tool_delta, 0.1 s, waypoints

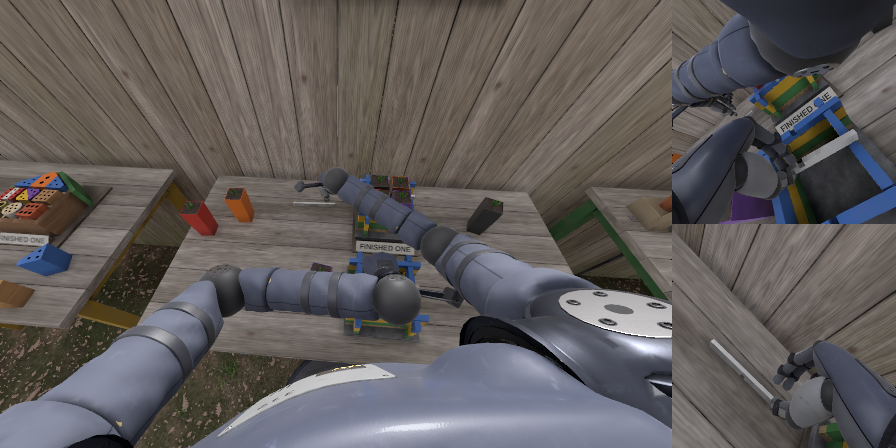R -38 614 563, -3 100 8, -19 -9 98, 16, tips 15 31 124, 24 62 126, 6 62 125, -10 40 66, -21 39 59. L 115 542 208, 0 100 0, -8 0 -100, 2, tips 14 -38 124, 23 -54 125, 6 -55 126, -10 -43 56, -22 -42 51. Base. Camera 701, 0 82 58, 100 0 0

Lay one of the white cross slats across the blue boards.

R510515512498497514501t500500500i500501500m500500500r500500500l500500500 L500500508500501502498t503482493i499507497m500509496r500500500l500500500 B500500499
